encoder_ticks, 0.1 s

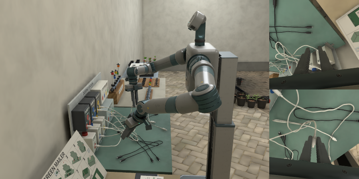R joints 60 40 -70 117 76 -94 -51, 496 -154 160, -8 12 -99, -84 -54 0, 13. L joints 40 89 -64 126 70 -36 7, 495 404 195, 47 -33 -82, 58 82 0, 25. Torso joints 826. Base. Camera 288 1671 887, 11 -94 -31, -99 -11 -3
2728,2505,1246,3375,2908,978,1466,13,2504,3058,1323,3484,2849,1633,2127,25,826,0,0,2048

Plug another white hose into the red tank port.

2723,2486,1278,3350,2882,976,1711,0,2504,3058,1323,3484,2849,1633,2127,25,826,0,0,2048
